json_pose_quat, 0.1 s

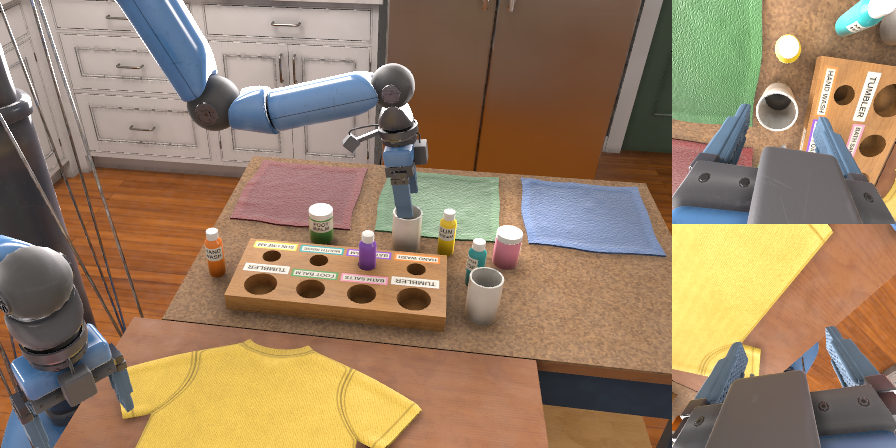R 533 -123 908, 0 0 -100, 0 -100 0, 94. L 469 537 921, 14 10 -99, 58 -81 0, 76. Base. Camera 1111 -221 1541, -61 55 -57, 67 74 -1
{"right": {"position": [0.533, -0.123, 0.908], "rotation": [0.000, -1.000, 0.000, 0.000], "gripper": 0.094}, "left": {"position": [0.469, 0.537, 0.921], "rotation": [0.028, -0.949, -0.305, -0.081], "gripper": 0.076}, "base": [0.000, 0.000, 0.000]}

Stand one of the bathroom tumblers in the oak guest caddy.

{"left": {"position": [0.467, 0.545, 0.885], "rotation": [0.028, -0.946, -0.313, -0.084]}}
